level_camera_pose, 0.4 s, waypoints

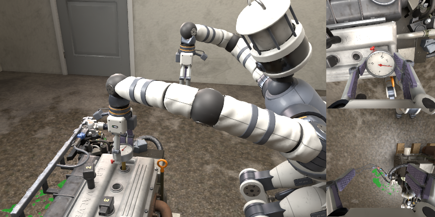R 105 455 1113, 0 100 0, -13 0 -99, 120. L -124 528 703, 0 100 0, 24 0 97, 65. Camera 1167, 1 46 89, 100 -1 0
R526614528500600500487500401120 L469632426500600500524500597065

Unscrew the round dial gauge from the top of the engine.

L469632426500600500454500589056
